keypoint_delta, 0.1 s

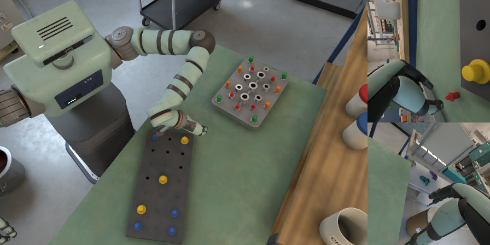R -375 574 113, 0 100 0, 51 0 -86, 81, tips 13 -10 103, 18 89 104, 3 90 105. L 68 843 480, 34 77 54, -85 0 53, 14, tips 13 -20 104, 13 -57 105, 5 -37 62. Base. Camera 908, 1 86 51, 100 -1 0

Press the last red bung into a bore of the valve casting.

R500500501t500500500 L499509499501499502501499502t500500500i500499500m500499500 B500500500
